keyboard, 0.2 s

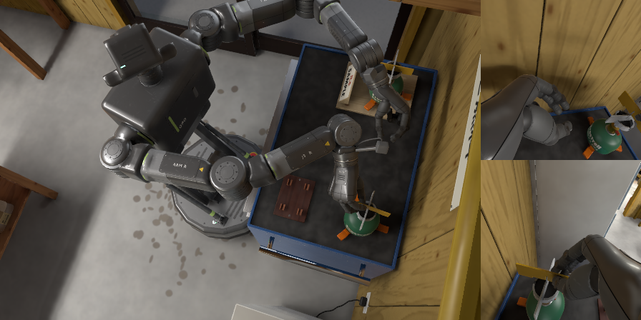R 167 1213 261, 43 86 -29, -45 -8 -89, 0, tips 14 40 123, 23 52 125, 5 53 125, -10 43 56, -22 41 51. L 249 1192 447, -21 64 -73, -96 0 27, 17, tips 15 -31 124, 24 -63 126, 6 -63 125, -10 -40 66, -21 -39 59. Base. Camera 1424, -12 94 31, 99 13 0

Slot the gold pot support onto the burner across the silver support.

R> f5 L> x1
